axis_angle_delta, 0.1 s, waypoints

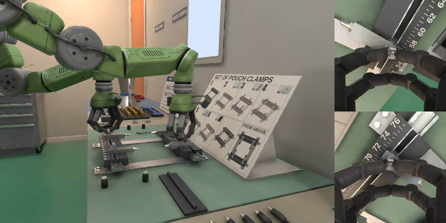R 604 -69 58, 0 0 -100, -75 -66 0, 9, tips 18 -12 130, 18 12 131, -18 6 129, -18 -6 130. L 378 94 56, 0 0 -100, -89 -45 0, 9, tips 18 14 131, 18 -11 131, -18 -6 129, -18 6 129. Base. Camera 323 -712 273, 33 93 -18, 94 -33 1

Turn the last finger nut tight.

right position: 0.0 0.0 0.0; rotation: -0.01 0.02 -1.00 3.0; gripper: 0.0; thumb: 0.0 0.7 -0.4; index: 0.0 -1.1 -0.6; middle: 0.0 -0.9 -0.5; ring: 0.0 0.9 -0.5
left position: 0.0 0.0 -0.1; rotation: 0.00 0.02 -1.00 3.0; gripper: 0.0; thumb: 0.0 -0.8 -0.4; index: 0.0 1.2 -0.7; middle: 0.0 0.8 -0.5; ring: 0.0 -0.8 -0.5
base: 0.0 0.0 0.0
